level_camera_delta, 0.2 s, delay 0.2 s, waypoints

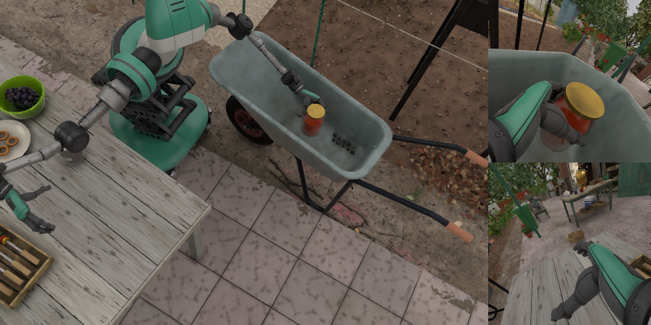R -562 1395 541, 78 58 22, 27 1 -96, 96, tips 15 -25 115, 21 119 116, 4 119 117, -13 120 114, -28 115 94. L 425 1772 1180, 10 44 -89, -99 1 -11, 94, tips 14 10 124, 20 -100 125, 3 -99 125, -14 -97 122, -28 -92 108. Camera 2331, 4 89 46, 100 -5 0

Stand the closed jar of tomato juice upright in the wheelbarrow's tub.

R499500500500501500500t500500500i500500500m500499501r500500500l500501499 L499538501503500501486t505448500i501533501m501519499r500506501l500500500
